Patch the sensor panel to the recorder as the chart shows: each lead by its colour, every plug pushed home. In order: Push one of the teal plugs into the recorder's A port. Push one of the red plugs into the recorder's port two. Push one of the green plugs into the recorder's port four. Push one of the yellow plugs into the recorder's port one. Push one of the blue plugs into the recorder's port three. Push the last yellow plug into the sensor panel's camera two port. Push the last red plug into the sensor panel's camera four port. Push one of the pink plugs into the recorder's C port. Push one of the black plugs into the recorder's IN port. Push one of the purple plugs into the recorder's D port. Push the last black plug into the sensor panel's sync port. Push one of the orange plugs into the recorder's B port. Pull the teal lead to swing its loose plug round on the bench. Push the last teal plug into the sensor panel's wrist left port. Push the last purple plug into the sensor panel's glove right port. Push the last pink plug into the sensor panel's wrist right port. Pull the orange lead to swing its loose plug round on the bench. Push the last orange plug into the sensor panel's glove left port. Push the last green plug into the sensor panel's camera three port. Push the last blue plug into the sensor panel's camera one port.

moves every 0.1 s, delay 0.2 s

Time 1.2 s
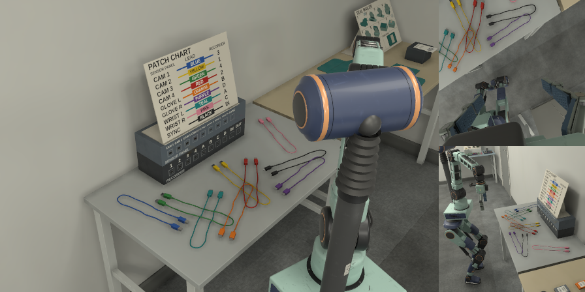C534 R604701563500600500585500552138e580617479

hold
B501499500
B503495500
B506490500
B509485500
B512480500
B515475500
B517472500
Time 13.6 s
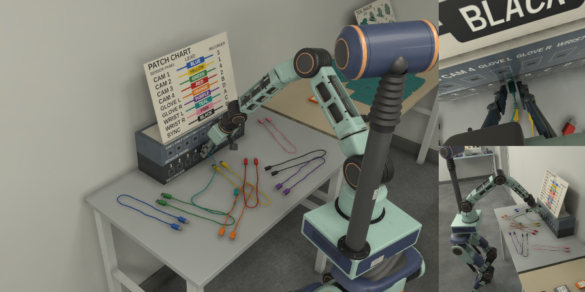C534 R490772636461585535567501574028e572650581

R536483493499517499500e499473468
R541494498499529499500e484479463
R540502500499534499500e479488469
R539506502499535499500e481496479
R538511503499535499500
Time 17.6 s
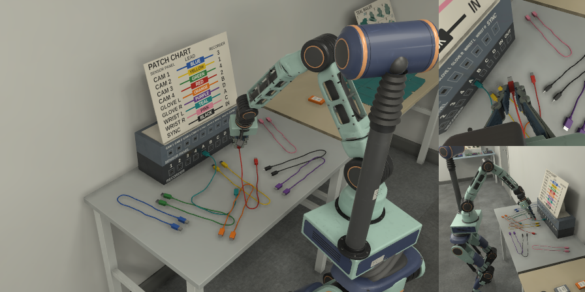C534 R519753625493587549599501513014e573629554

R451494467500478500500
R451513467500479500500
R454528469499480500500
R459539477499481501500
R462545484500482501500
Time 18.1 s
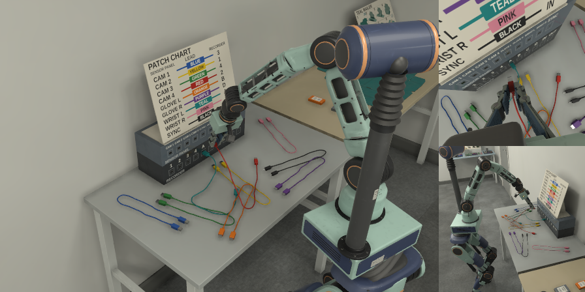C534 R498743611477587543588500547014e575628553

R465546499500485501500
R469542511500489501500
R477532517
R484519515500498501500
R492508509
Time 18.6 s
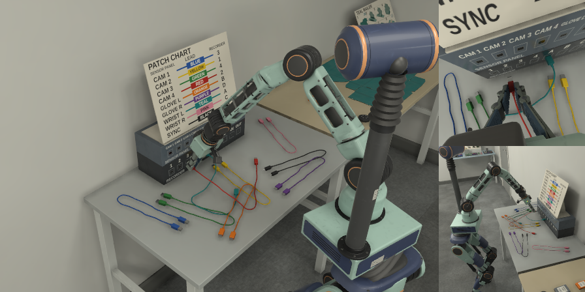C534 R476767605464587533569500573014e559643562

hold
hold
hold
R500501501
R499501502
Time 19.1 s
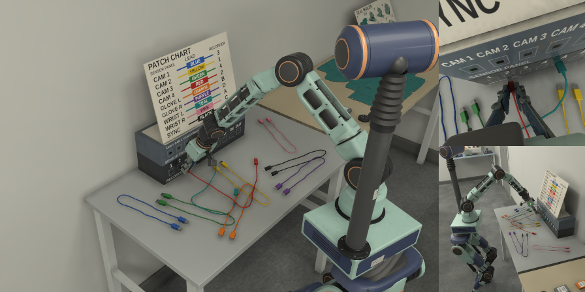C534 R471772609463587532567501574014e556648566

R498501503500500499500
R497501503
R496500504
R496500503
R495500504
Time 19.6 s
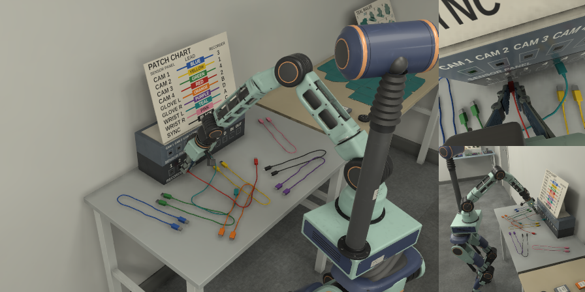C534 R471772610464588532567500574014e556650567

R495500504
R495500505
R495500505
R494500506e500505505
R492500507e500505505
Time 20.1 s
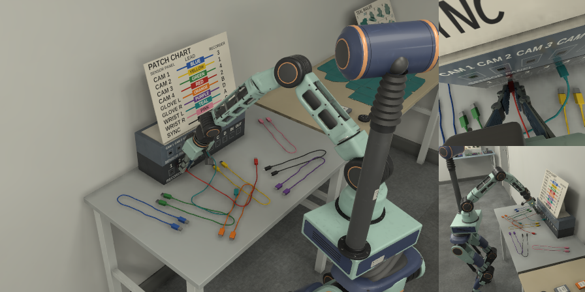C534 R469772611464588532567500574014e555651569

R492500508e499505504
R492500507e498505503
R491500508e498505503
hold
hold
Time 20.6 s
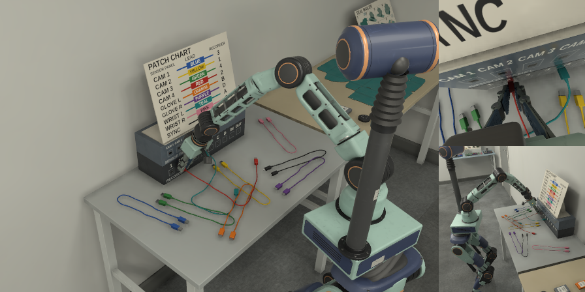C534 R468772612465588531567500574014e556653571

R495501504501500503514
R499501501
R502501499501500501500
R503499498
R502495498
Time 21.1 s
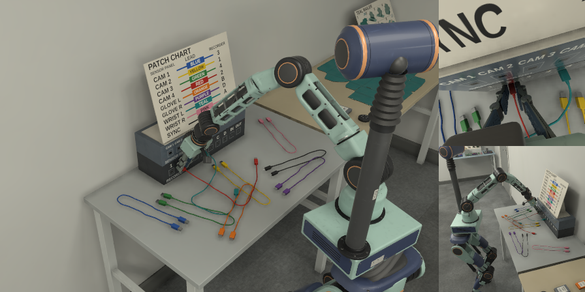C534 R467772612464588532567501574024e556653571

R504490495
R505481487
R504476477500498500500
R491483464500493500500
R478496454500487500500
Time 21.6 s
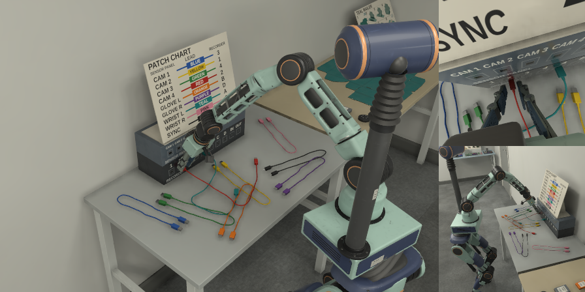C534 R469768609464587532567501574028e558648568

R473510453500485500500
R475517457500486500500
R480518467500490500500e483512495
R486517477500494500500e486511496
R494510490
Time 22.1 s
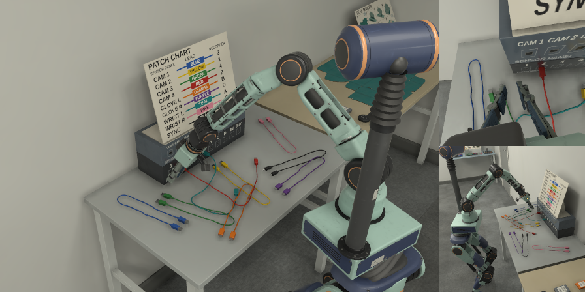C534 R461766590458587525552501585028e554647562

R498503497500499501500
hold
hold
R501506499
R501512499500499499500
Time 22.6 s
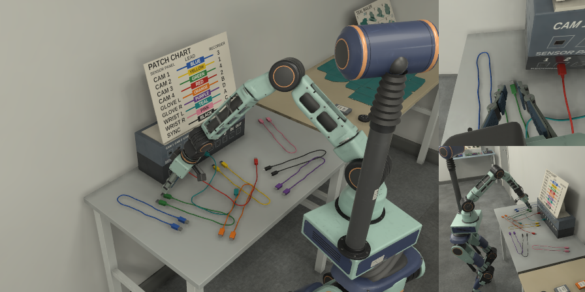C534 R456771581456587522546501589028e550650560

R501517499
R500518500
R500515500
R500510500
R500506500
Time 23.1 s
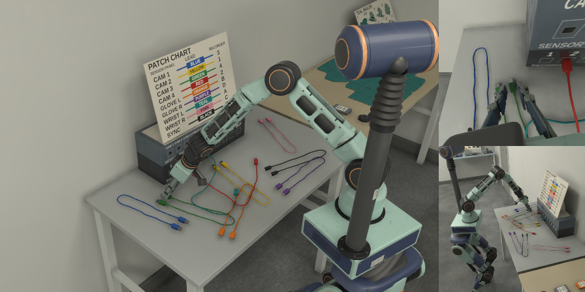C534 R456777581456587522545500589028e547653559

R500503500
hold
hold
R500501500500500500490
R500500500500500500490
R500500500500500500490
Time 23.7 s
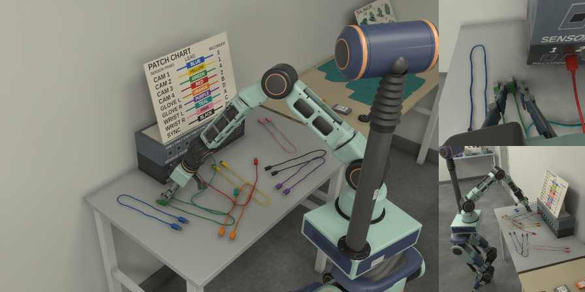C534 R456781581456587522545500589028e545654558

R500500500500500500490
R500500500500500500482
hold
hold
R500498500
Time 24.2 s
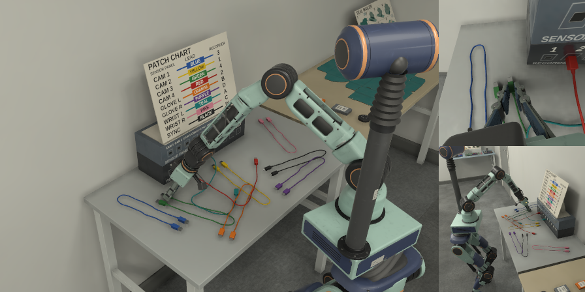C534 R456781581456587522545500589014e545654558

R502487499
R507474501500501500500
R518465510500503500500
R529465522500505500500
R538471533499506500500e537476513
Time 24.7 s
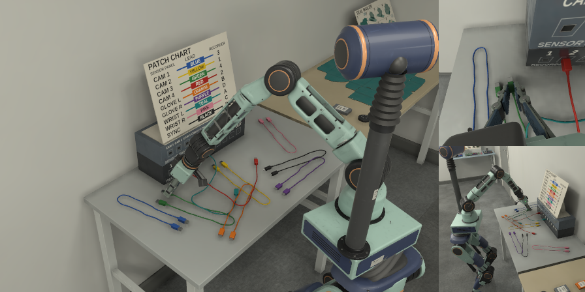C534 R458775581456587522545500589014e548650558

R542480539499508500500e535481514
R544487543500509500500e531485511
R545491543500509500500
R542497545500509500500
R536504547500508500500
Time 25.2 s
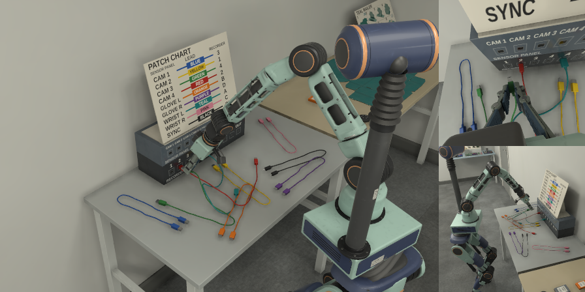C534 R475762596458587526555501584014e566638563

R516518541501506500500
R496529534501505500500
R485527525
R484518517
R490507509501501500500
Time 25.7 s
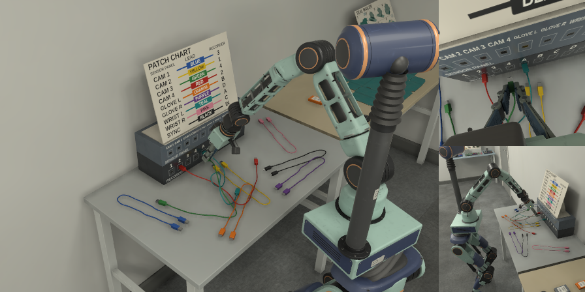C534 R490767620462587532566501575014e569641570

hold
R499500500
hold
hold
R498500501
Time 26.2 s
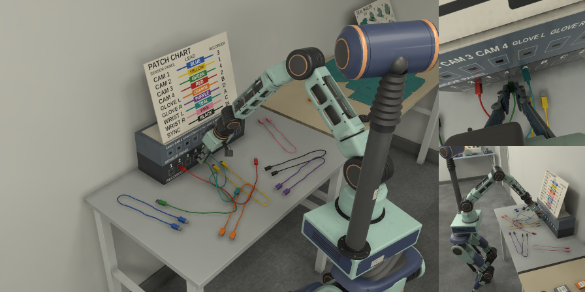C534 R486772625463587534568500574014e565647573

R497500502
R496500503
R496500503
R497500504
R496500504500499501500
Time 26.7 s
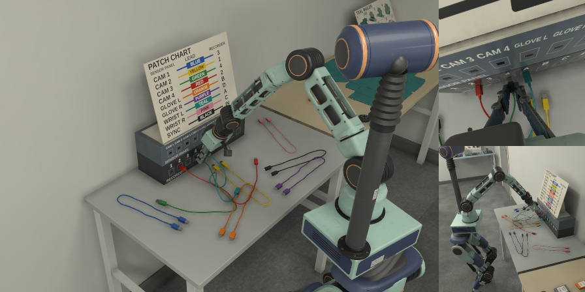C534 R485772626463587534568500574014e565648574

R495500504
R494500504
R494500504
R493500505
R492500506
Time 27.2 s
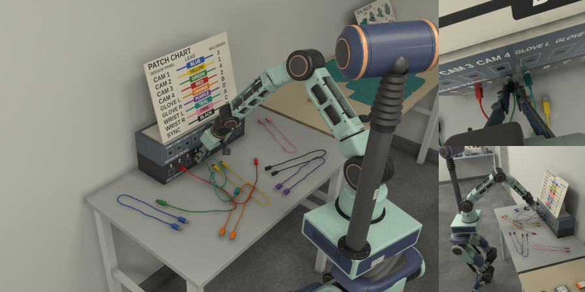C534 R484772627463587533567500574014e566650577

R491500507
R492500506
R491500507
hold
hold
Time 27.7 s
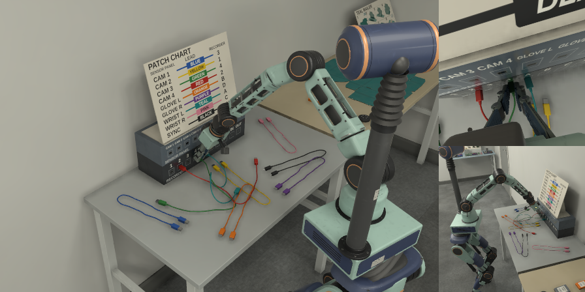C534 R483772628463587533567500574014e566651578

R495500503501500502514
R499500500
R502502497
R502500498
R503496498e505497501
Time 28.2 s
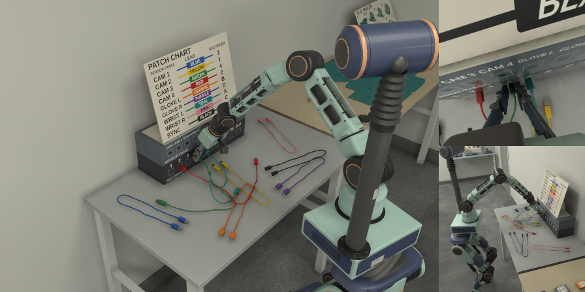C534 R482772629463587533567501574025e566651578

R505490496e510493500
R511482493499500499500e515486496
R516478490498501497500e520484497
R521486493492504491500
R523498494487507486500
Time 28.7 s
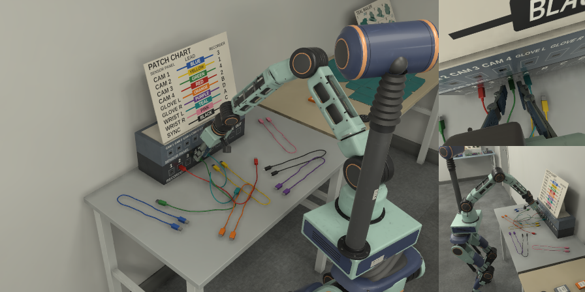C534 R485768626463587533567501574028e569647576

R525508496493510493500
R524514497503512503500
R518515498509509508500
R511515500509506508500e467487460
R505509499506502505500e473494470
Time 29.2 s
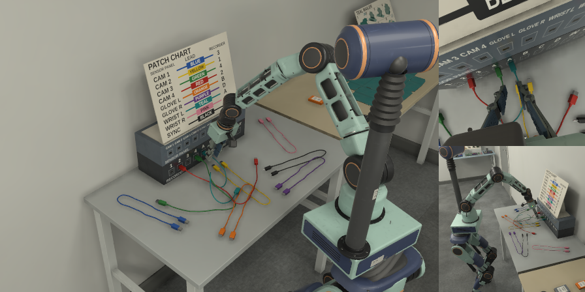C534 R496766624476593528576500565028e574644577

Re488498486
R501500500
hold
R499501499500501500492
R497502499498501498500
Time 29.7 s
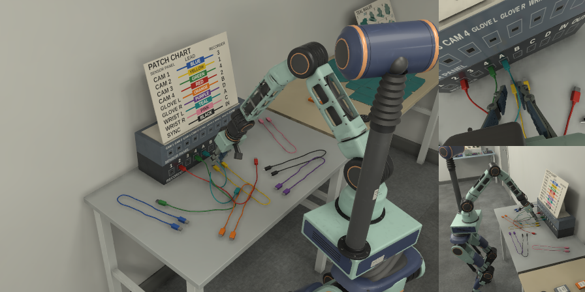C534 R500771623470587539580501560028e564640564

R493504496495501495500
R492504496493502494500
R490504494492501495500
R493508495494501497500
R498514498
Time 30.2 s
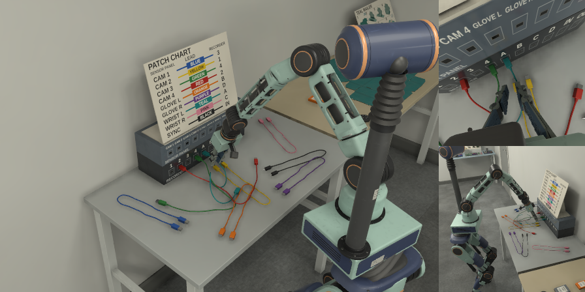C534 R498772622474590536581500558020e568644572

R501514500
R503507503500500500500
R506503505
R508501506
R509501506
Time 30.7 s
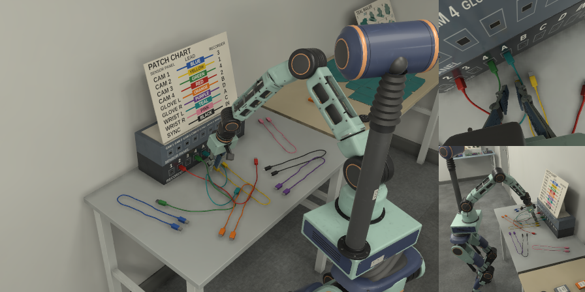C534 R497778621479593530582500557020e567649577

R507502504
R504505502
R502510501
R500512500
R499513498
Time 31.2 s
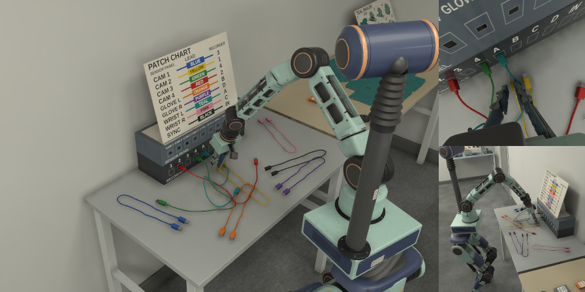C534 R500778623478593530582500557019e569648578

R498511497
hold
hold
hold
R499503497499499500505
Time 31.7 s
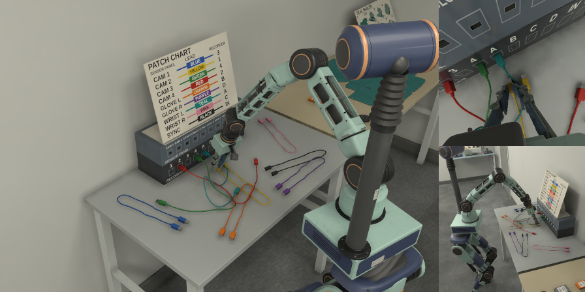C534 R500779624479593531582500557019e568649578

R499498497
R500495499499500500500
R501494500499501500496
R501496501
hold
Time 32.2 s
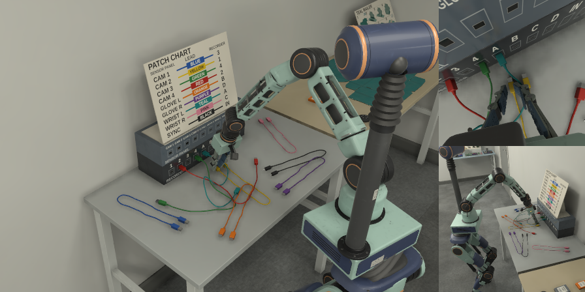C534 R500779624479593530581500558026e569649578

R500504500
R500508500
R500509500
R499507499
R499504499
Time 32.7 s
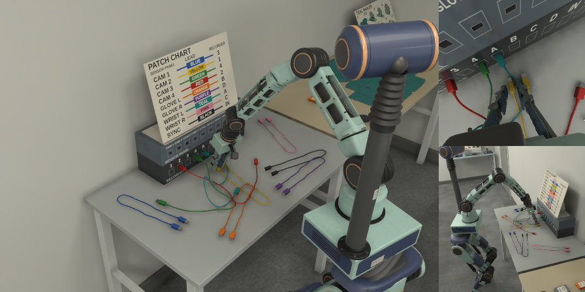C534 R500779624479593530582500557025e569649578

R500503500
hold
hold
R500502500500500500494
R499501500500500500490
R499501500500500500490
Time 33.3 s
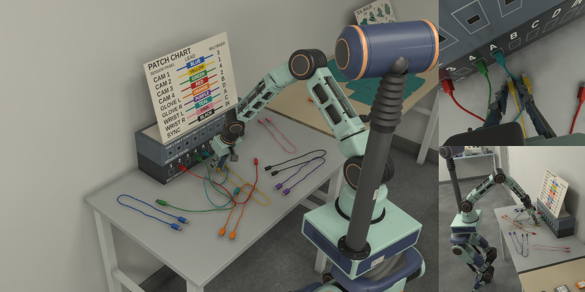C534 R500781624479593530582500557025e568650578

R500501499500500500480
hold
hold
hold
R500499500
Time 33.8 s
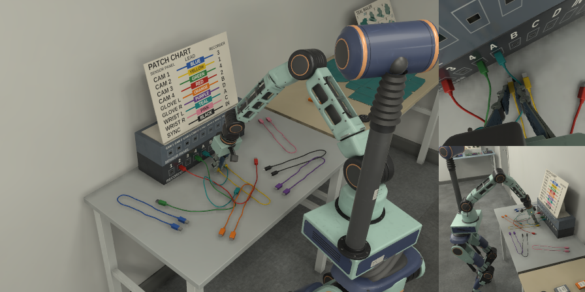C534 R500781623479593530582500557014e567650578

R500490498e509495501
R500478495
R495467489500498500500
R486464480499496500500
R476469471499495499500
R468477464499493499500
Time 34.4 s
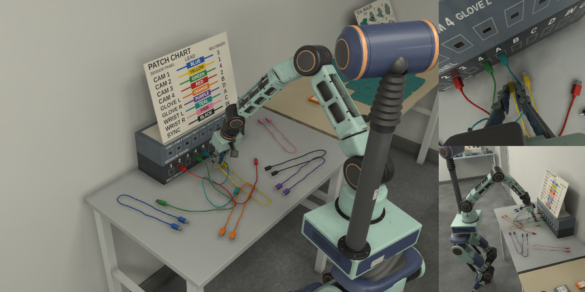C534 R499773621478593530581500558014e572645576

R463484460499492499500
R463490462500493500500
R460499466500493500500e479511496
R457508473499493500500
R463521492499494500500
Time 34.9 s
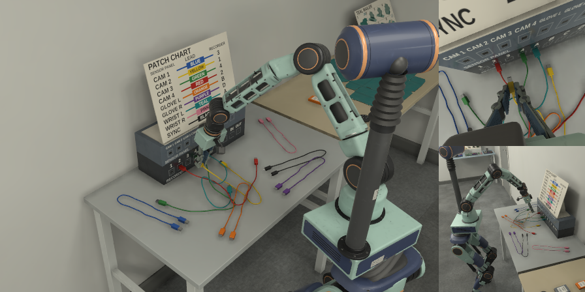C534 R483761602476594526574500568014e568642569

R471528509500496501500
R480524515
R486515513
R493507508
hold
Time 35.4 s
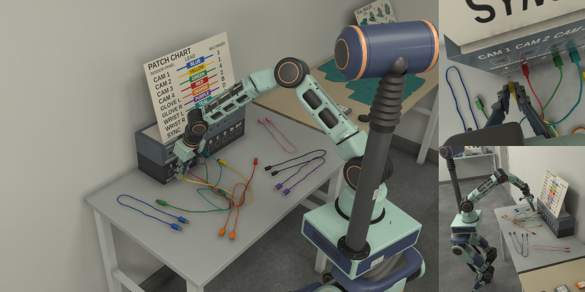C534 R465771599475594523567500574014e555656573

hold
hold
hold
R500500501
R499499502
R498499503
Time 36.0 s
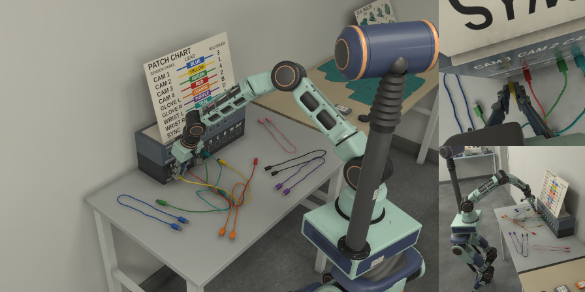C534 R463773601474594523568500574014e554658574

R497499504499499499500
R496499504
R496500503500500500500
R496501503
R496501504
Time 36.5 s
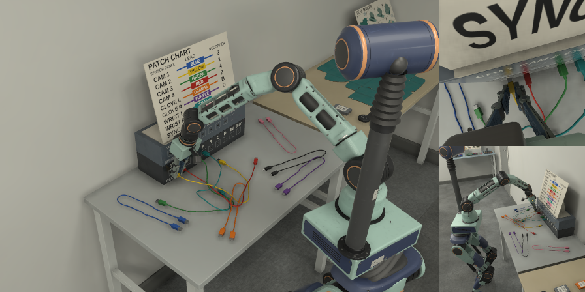C534 R462772603475594522567501574014e554660575

R495501505
R495501505
R494501506
R493501506
R492501507
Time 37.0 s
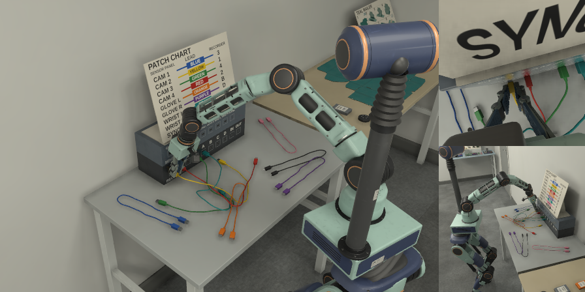C534 R461772604475594522567500574014e553661576

R493501507
R492501508
hold
hold
hold
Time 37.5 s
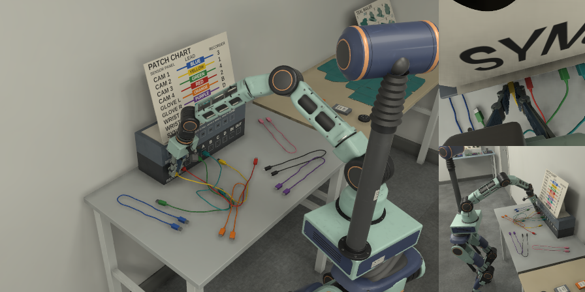C534 R460772605476595522567500574014e552663576

R496501504501500502515
R500501501501500502514
R502501499
R502500498
R502495498
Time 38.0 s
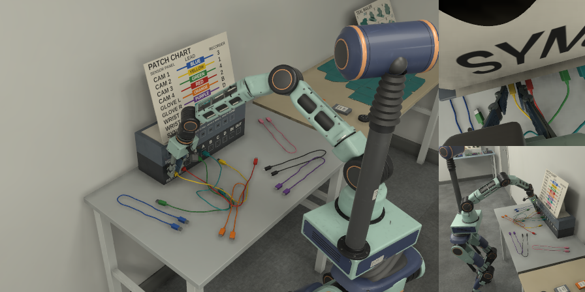C534 R460772605475594522567501574028e552663576

R503489496
R506480489500503500500
R508475481500507500500
R507481476501517500500e497480478
R505491475501527499500e486488472
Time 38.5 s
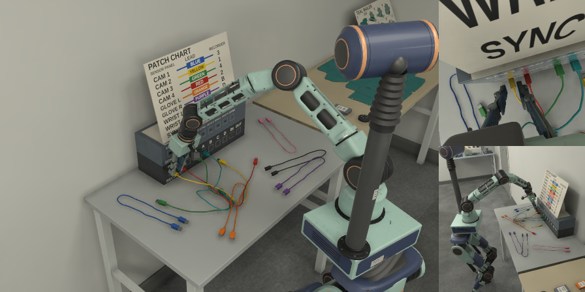C534 R462766601475594523569501572028e554658574

R503498476500532499500
R503499478500534500500
R503500481501534500500
R502501481501533499500
R502502482500533499500
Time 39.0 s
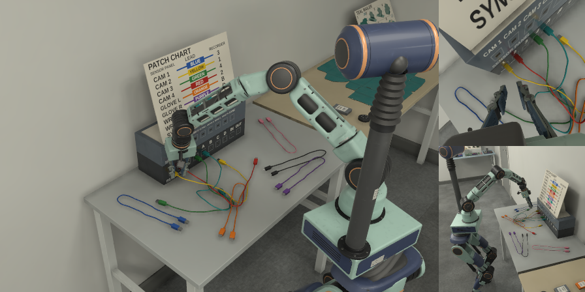C534 R464762589490594533596500527028e548652560

R502502482500533500500
R502502483501534500500
R502502483501533499500e482523490
R502503483500533499500
R502503484500533500500
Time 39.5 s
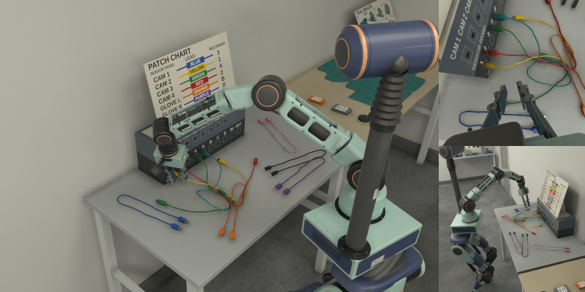C534 R465763580510594534596500472028e537659549

R501503483501533500500
R501504483501533499500
R502505482500534499500
R502505483500533499500
R502505481500533500500
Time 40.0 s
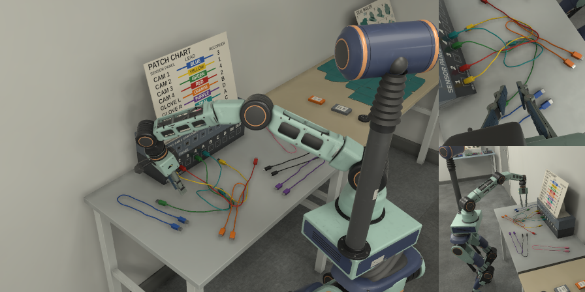C534 R466764571529593522561499421028e528672545

R501506481500531500500
R501505485500525499500
R501505487500520499500
R502506488500516499500e498502493
R502505489500515500500e494498479
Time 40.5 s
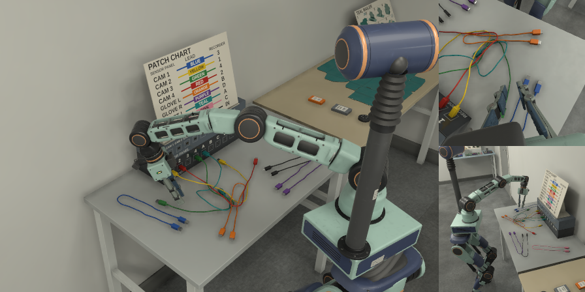C534 R467767562537593502508499400028e525682545

R501506485500515500500e493499470
R500508481500515500500e493503466
R500507484500511500500e496503471
R499503492500505501500e498500484
hold
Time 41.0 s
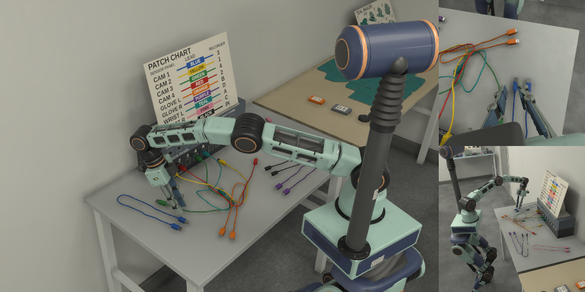C534 R467771553537592490476500403028e522683534

hold
hold
R500506501500501500500
R500513502
R500518502500501500500
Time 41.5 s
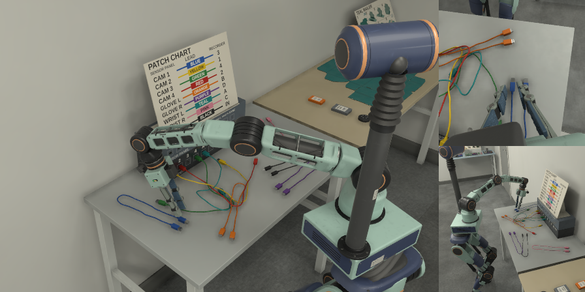C534 R467771552536593489474499403028e521683530

R499518500
R500515500
R500511500
R500506500
R500503500
